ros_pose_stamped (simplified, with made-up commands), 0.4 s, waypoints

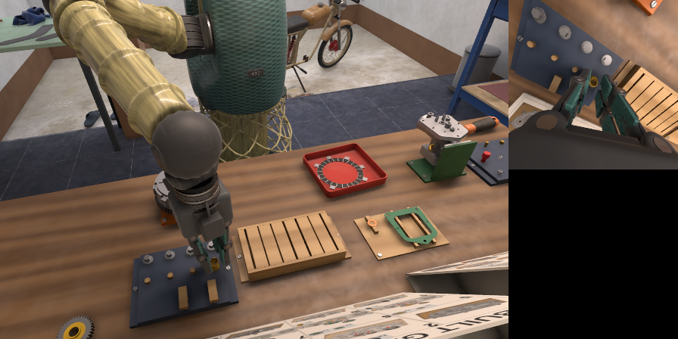R 924 -301 60, 0 1 -100, -20 98 1, 20. Base. Camera 1266 -308 529, -73 20 -65, 29 96 -4
pose: {position: {x: 0.9237, y: -0.3007, z: 0.0603}, orientation: {x: -0.098, y: 0.995, z: 0.003, w: 0.002}}
gripper: {position: 0.0201}
base: {forward: 0.0000, left: 0.0000, turn_left: 0.000}

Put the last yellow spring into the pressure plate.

pose: {position: {x: 0.9241, y: -0.3006, z: 0.0466}, orientation: {x: -0.098, y: 0.995, z: 0.003, w: 0.002}}
